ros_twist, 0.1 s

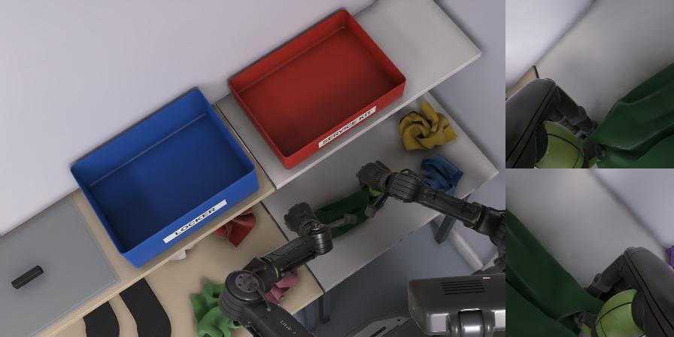R 486 -178 20, 0 -1 -100, 99 13 0, 0, tips 16 34 123, 22 49 125, 3 45 124, -12 47 121, -28 49 109. L 501 23 21, 0 0 -100, -99 14 0, 0, tips 16 -32 124, 21 -47 125, 3 -45 125, -13 -47 122, -28 -49 109. Base. Camera -11 321 1932, 36 -13 -92, -55 -83 -10

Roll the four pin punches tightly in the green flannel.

right_twist: {linear: {x: 0.003, y: -0.002, z: 0.010}, angular: {x: 0.00, y: 0.00, z: 0.00}}
right_gripper: {position: 0.000}
right_thumb: {thumb_x: 0.000, thumb_y: 0.000, thumb_z: 0.000}
right_index: {index_x: 0.000, index_y: 0.000, index_z: 0.000}
right_middle: {middle_x: 0.000, middle_y: 0.000, middle_z: 0.000}
right_ring: {ring_x: 0.000, ring_y: 0.000, ring_z: 0.000}
right_little: {little_x: 0.000, little_y: 0.000, little_z: 0.000}
left_twist: {linear: {x: -0.001, y: 0.003, z: 0.015}, angular: {x: 0.00, y: 0.00, z: 0.00}}
left_gripper: {position: 0.000}
left_thumb: {thumb_x: 0.000, thumb_y: 0.000, thumb_z: 0.000}
left_index: {index_x: 0.000, index_y: 0.000, index_z: 0.000}
left_middle: {middle_x: 0.000, middle_y: 0.000, middle_z: 0.000}
left_ring: {ring_x: 0.000, ring_y: 0.000, ring_z: 0.000}
left_little: {little_x: 0.000, little_y: 0.000, little_z: 0.000}
cmd_vel: {linear: {x: 0.000, y: 0.000}, angular: {z: 0.00}}
